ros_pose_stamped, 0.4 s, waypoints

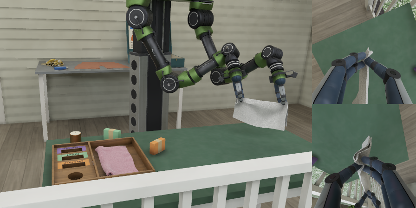R 543 76 205, 22 19 -96, -68 74 -1, 0, tips 0 -13 145, 12 3 146, -12 2 146. L 688 209 205, 21 19 -96, 68 -74 0, 0, tips 0 9 146, 12 -4 147, -12 -4 147. Base. Camera 1418 -1109 575, -76 58 -28, 60 80 3
right_pose: {position: {x: 0.5430, y: 0.0755, z: 0.2051}, orientation: {x: -0.360, y: 0.921, z: 0.049, w: 0.139}}
right_gripper: {position: 0.0000}
right_thumb: {thumb_x: 0.0000, thumb_y: -0.0133, thumb_z: 0.1454}
right_index: {index_x: 0.0115, index_y: 0.0026, index_z: 0.1459}
right_middle: {middle_x: -0.0115, middle_y: 0.0022, middle_z: 0.1465}
left_pose: {position: {x: 0.6882, y: 0.2094, z: 0.2052}, orientation: {x: -0.922, y: -0.360, z: -0.136, w: 0.052}}
left_gripper: {position: 0.0000}
left_thumb: {thumb_x: 0.0000, thumb_y: 0.0093, thumb_z: 0.1455}
left_index: {index_x: 0.0115, index_y: -0.0041, index_z: 0.1465}
left_middle: {middle_x: -0.0115, middle_y: -0.0036, middle_z: 0.1467}
base: {forward: 0.0000, left: 0.0000, turn_left: 0.000}

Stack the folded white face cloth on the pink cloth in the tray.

right_pose: {position: {x: 0.5418, y: 0.0774, z: 0.2044}, orientation: {x: -0.345, y: 0.925, z: 0.055, w: 0.146}}
right_thumb: {thumb_x: 0.0000, thumb_y: 0.0136, thumb_z: 0.1303}
right_index: {index_x: 0.0115, index_y: -0.0168, index_z: 0.1350}
right_middle: {middle_x: -0.0115, middle_y: -0.0185, middle_z: 0.1351}
left_pose: {position: {x: 0.6909, y: 0.2085, z: 0.2050}, orientation: {x: -0.925, y: -0.347, z: -0.146, w: 0.054}}
left_thumb: {thumb_x: 0.0000, thumb_y: -0.0176, thumb_z: 0.1296}
left_index: {index_x: 0.0115, index_y: 0.0164, index_z: 0.1357}
left_middle: {middle_x: -0.0115, middle_y: 0.0172, middle_z: 0.1349}
